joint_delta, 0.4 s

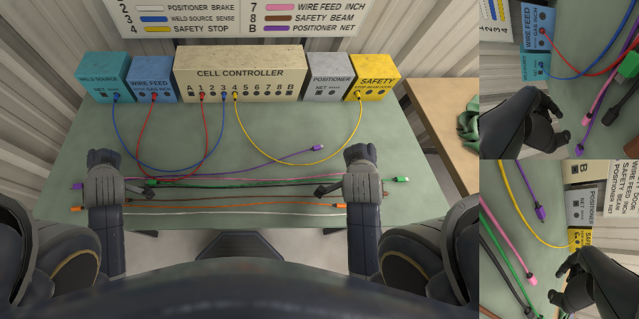R joints -12 -24 20 127 -23 -57 -21, 354 -376 68, 8 -70 -71, 99 10 0, 12, tips 15 28 124, 15 66 125, 7 43 74, -10 41 66, -21 39 59. L joints -10 -25 26 127 -21 -57 -21, 334 412 68, 0 71 -71, -100 1 0, 12, tips 16 -28 125, 15 -66 126, 6 -43 74, -9 -40 66, -21 -39 59. Torso joints 620. Base. Head 0 63. Camera 94 0 621, 45 0 -89, 0 -100 0

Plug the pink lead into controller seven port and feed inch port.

R499497467480455504537501t501500500i500500500m500500500r500500500l500501499 L500514535463530533473501t500500500i500500500m500500500r500500500l500500500 B500500500
